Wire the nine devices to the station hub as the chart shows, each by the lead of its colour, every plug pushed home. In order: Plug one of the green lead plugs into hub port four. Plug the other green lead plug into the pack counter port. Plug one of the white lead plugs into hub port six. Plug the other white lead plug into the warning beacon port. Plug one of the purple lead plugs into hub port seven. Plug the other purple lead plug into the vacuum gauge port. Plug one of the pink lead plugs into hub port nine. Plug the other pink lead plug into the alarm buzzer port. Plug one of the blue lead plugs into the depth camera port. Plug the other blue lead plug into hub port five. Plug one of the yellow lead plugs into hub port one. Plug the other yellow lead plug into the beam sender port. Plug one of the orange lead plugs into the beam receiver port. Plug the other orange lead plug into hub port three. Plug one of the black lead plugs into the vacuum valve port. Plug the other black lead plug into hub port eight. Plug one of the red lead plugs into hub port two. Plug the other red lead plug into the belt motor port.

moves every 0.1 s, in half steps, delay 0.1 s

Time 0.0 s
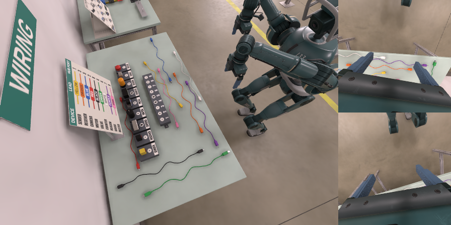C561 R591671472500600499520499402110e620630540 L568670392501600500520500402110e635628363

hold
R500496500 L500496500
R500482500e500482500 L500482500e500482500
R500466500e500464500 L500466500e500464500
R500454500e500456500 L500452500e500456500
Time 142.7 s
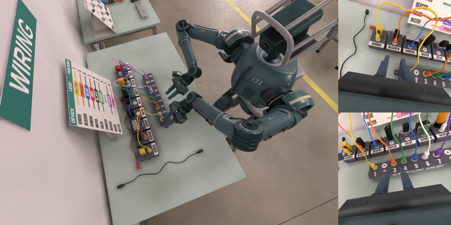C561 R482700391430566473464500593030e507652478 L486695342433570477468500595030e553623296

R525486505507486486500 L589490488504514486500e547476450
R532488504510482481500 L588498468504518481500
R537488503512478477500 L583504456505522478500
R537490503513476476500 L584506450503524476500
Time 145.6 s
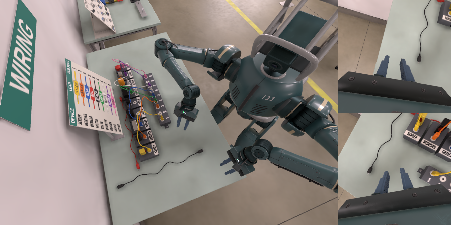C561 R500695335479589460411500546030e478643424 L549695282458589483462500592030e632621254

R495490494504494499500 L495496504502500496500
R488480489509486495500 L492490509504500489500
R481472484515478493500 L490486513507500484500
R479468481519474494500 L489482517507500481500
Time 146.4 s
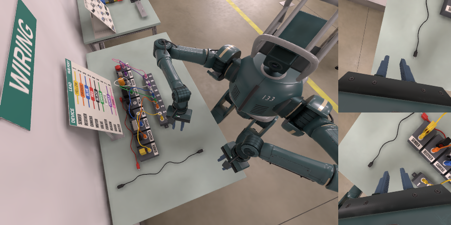C561 R493683328497597477401500516030e478636413 L545689287480598491461500592030e619615258

R478462477521470500500 L486480520510500478500
R478462477521472500500 L487480519510500478500
R478462477521472500500 L486480517509500479500
R478462477523470502500 L486482517508500478500
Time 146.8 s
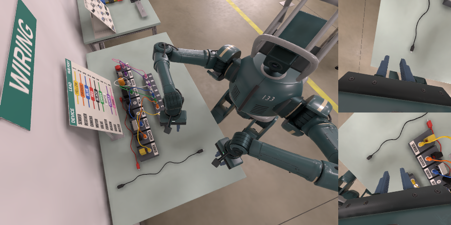C561 R489676324501600491400500496030e479632400 L542685291494600498461500592030e610614261

R476462478522470505500 L486482520508500478500
R476466478521470506500 L486486520509500479500
R472478476521470506500e526474441 L487496519509500479500
R467492473521472509500e532470442 L487510519509500479500
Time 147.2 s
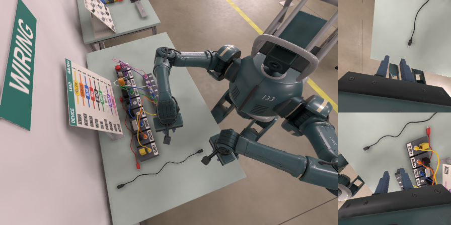C561 R484668319498600507404500473030e484627386 L539681295510599504461500592030e600615264

R461506470521472509500e533478440 L487526519510500478500
R457518471519470510500e532488442 L487538519509500479500
R454526471517470511500e529500439 L487544519509500479500
R453526469519470513500 L486546520509500479500
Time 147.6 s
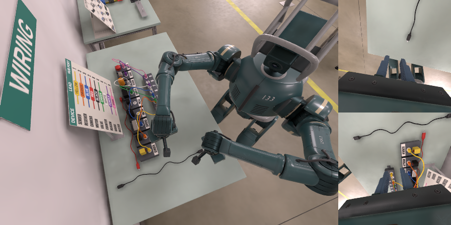C561 R475670313489597521412500453030e491624373 L536687299526596511461500592030e589621268

R454528468519470513500 L486546517509500479500
R454528468517468514500 L487546519508500478500
R454528468516470516500 L487544519509500479500
R454528468514470517500 L486546520509500479500
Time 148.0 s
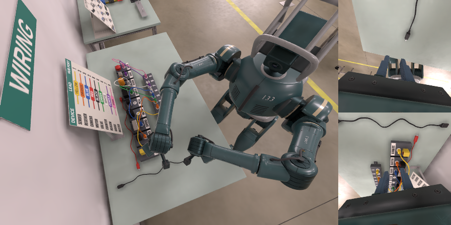C561 R465675306474592530425500434030e498629360 L533697303542589517462500592030e578631272

R454528468514470517500 L486546517509500479500
R454528468513468518500 L487546519509500479500
R454528468513470518500 L487544519509500479500
R456526469510472518500 L487542519507500481500
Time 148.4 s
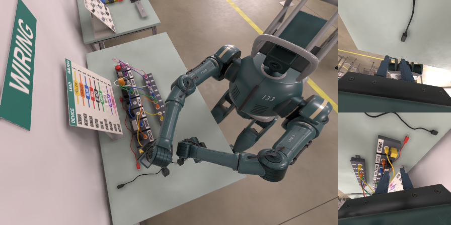C561 R455681299456584532441500419030e504636351 L530707307555580523461500592030e568643279

R465522474509476516500 L490536516507500484500
R473516481506482513500 L493526514505500488500
R485508489504490507500 L497514505502500493500
R495502497501496502500
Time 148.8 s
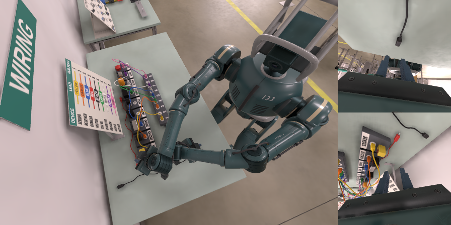C561 R448685294443577529454500411030e507641348 L528714310564572527461500592030e563652286

L500500500
hold
L500502500
L500514500
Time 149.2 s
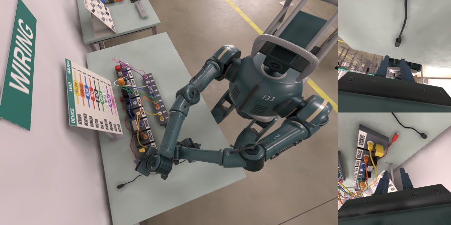C561 R448686294443577529455500411030e507641348 L528714310564572527461500592030e563652286

L501530502
L501542504
L500546503
L501540502
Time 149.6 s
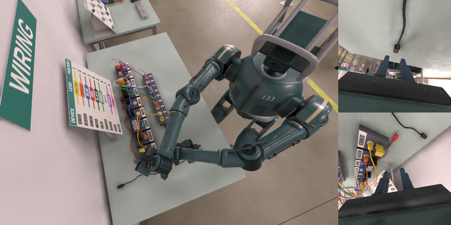C561 R448685294443577529455500411030e507641348 L528722311564572527461500592030e563657288

L500530500
L500522500
L500516500
L500508500
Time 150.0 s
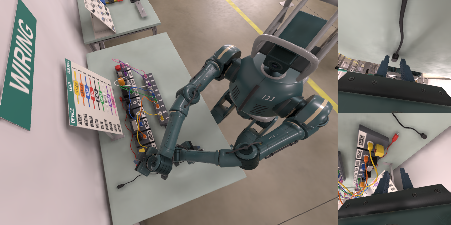C561 R448685294443577529455500411030e507641348 L528727311564572527461500592030e562660289

hold
L500500500500500500470
hold
hold
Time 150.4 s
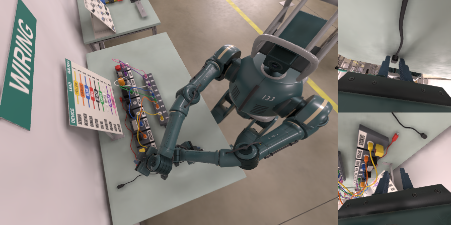C561 R448685294443577529455500411030e507641348 L528728311564572527461500592016e562661289

hold
hold
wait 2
R502506499500496500500 L505490503500500503500
R503512495500490500500 L514480507498500504500e512466474
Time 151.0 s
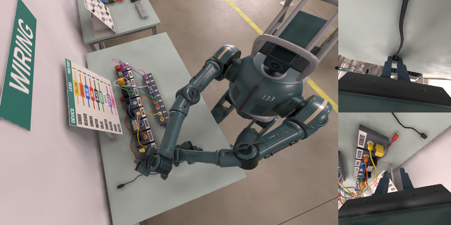C561 R448686294442577529455500410030e506641348 L529728311564572527461500592015e563660288

R502520490500482500500 L526478509496500508500e517452462
R506530485500474500500 L534482513496500511500
R507534484500470500500 L543488516495500512500
R509536482500466500500 L547490518495500512500
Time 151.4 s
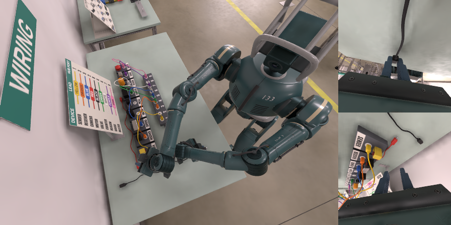C561 R449692291438576518473500404030e501639353 L536723314558578524462500592015e568649279

R509538482499464498500 L548490520496500514500
R509540482499464498500 L548492520496500514500
R509538482500466500500 L548492520495500512500
R507538481500466500500 L548492520493500514500
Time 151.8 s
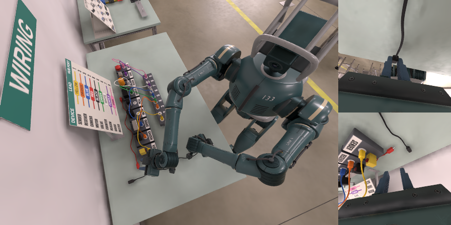C561 R450700287435576500499500400030e496639358 L547722318549585520462500592015e575641272

R509538482499466498500 L548492520496500514500
R509538482500466497500 L550492518496500514500
R509538482500466500500 L547492518495500512500
R507536484500468500500 L544492518495500512500
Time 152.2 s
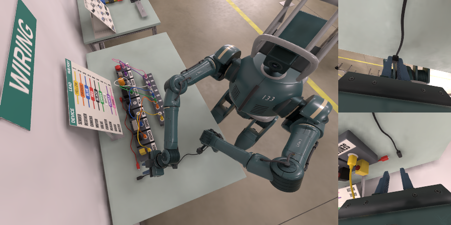C561 R452707283437577486522500402030e493641362 L556720322541590517462500592015e581634268

R504530486500474500500 L536494514496500511500
R504520489500480500500 L526496509496500508500
R503512495500488500500 L515498506e504486502
Le500492503
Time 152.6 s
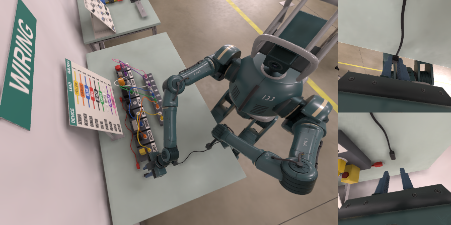C561 R453713281441576475539500408030e491643363 L563719325534593514462500592015e584629267

R500500500
hold
R500502500
R500514500499502498500
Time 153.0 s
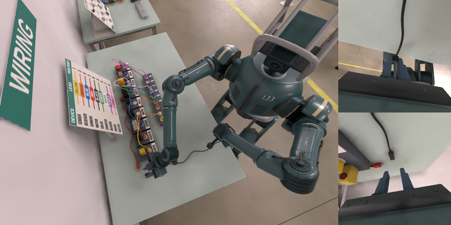C561 R453714281441576475539500408030e491643364 L563719325534593514462500592015e584629268

R499530498499506498500
R499542498500506500500
R499546498500506500500
R498540501
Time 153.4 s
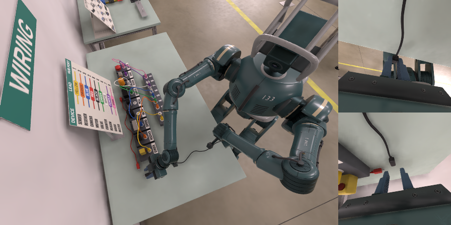C561 R453723280440577477535500406030e493649361 L563719325534593514462500592015e584629268

R500532500500502500500
R500522500
R500516500
R500508500
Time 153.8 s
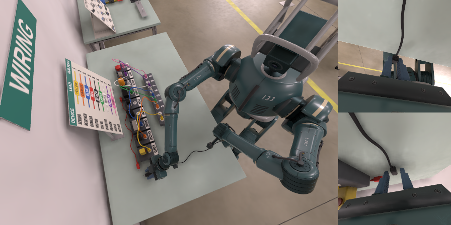C561 R452727281440577478535500406030e493652360 L563719325534593514462500592015e584629268

hold
R500500500
R500500500500500500470
hold
hold
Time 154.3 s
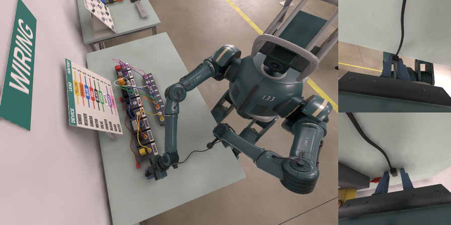C561 R453727280440577477535500406025e493653360 L563719325534593514462500592015e584629268

hold
hold
hold
hold
hold
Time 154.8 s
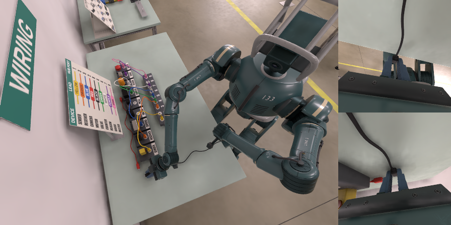C561 R453727280440577477535500406015e493653360 L563719325534593514462500592015e584629268

R500478500502502499500 L500482500
R501454502500506497500 L499464498498498501500
R503434503502512493500 L499458496497496505500
R503428503504518489500 L498466494496496508500
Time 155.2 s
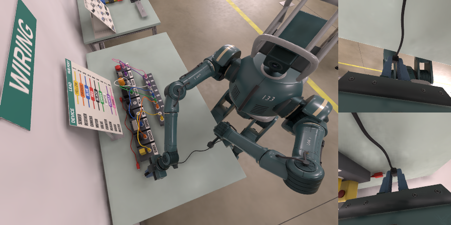C561 R453719281441578481530499405015e493648360 L563713325533594514460500592015e587625267

R504426502506526485500 L495478491496494511500
R508430504504530483500 L495490491495494512500
R510432505503532482500 L494494490495494512500
R510432505503532482500 L495494488495494512500
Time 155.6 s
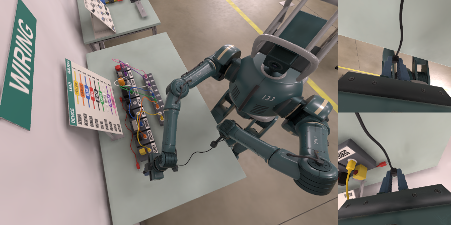C561 R455701282450587496507500400015e497642357 L562710322523597511456500590015e591620266

R510434505502532480500 L495494488493492514500
R510436505500532482500 L495494488493492514500
R512450508499530480500 L491494486493494514500
R516466510497530481500 L490492482492494512500
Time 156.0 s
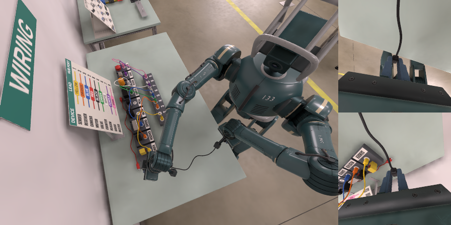C561 R458689283465593506483500401015e504640350 L560708320512599507451500587015e595616266

R520480512497532481500 L488490476492492512500
R522492513496532483500 L488488473492492512500
R524500513493530482500 L487488472493494514500e524478503
R524500516492532481500 L485486473492494512500e524478503
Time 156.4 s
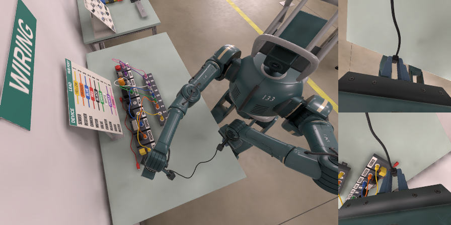C561 R463688286480598508460499408015e506640349 L558706314502600502447500585015e599612267

R524498516492532481500 L487486472492494512500e521484500
R524500516493530482500 L487488472492494512500
R526500515490532482500 L485488473492492512500
R526502515489532483500 L485486473492492512500
